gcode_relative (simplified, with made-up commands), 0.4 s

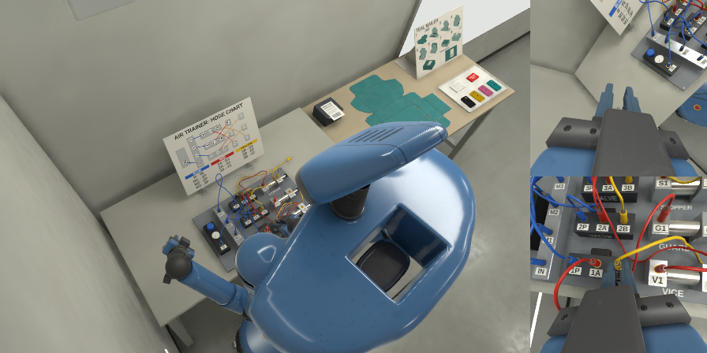R 320 -112 62, 63 9 -77, 14 -99 -1, 12. L 432 283 306, 60 -31 -74, -79 -37 -49, 22. Base. Camera -129 447 1586, 37 -38 -85, -68 -74 4

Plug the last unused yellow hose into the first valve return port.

T1 G91 G1 X0.0 Y0.0 Z0.0 A0.0 B0.0 C0.0 S26.6
